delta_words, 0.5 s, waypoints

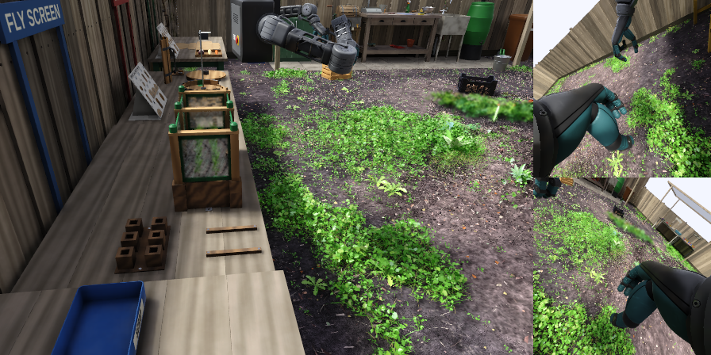R 427 392 1998, 1 100 0, 77 -1 64, 44, tips 15 17 124, 24 76 125, 7 76 125, -10 40 66. L 313 363 2295, 1 100 0, -69 1 73, 44, tips 15 -17 124, 24 -76 125, 6 -77 126, -10 -40 66. Base. Camera 1481, 1 47 88, 100 -2 0

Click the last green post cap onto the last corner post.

R right 0 tipaway 0 close 1t500501500i500500500m500500500r500500499 L right 0 tipaway 0 open 1t500500500i500499501m500500499r500500499 B500500682
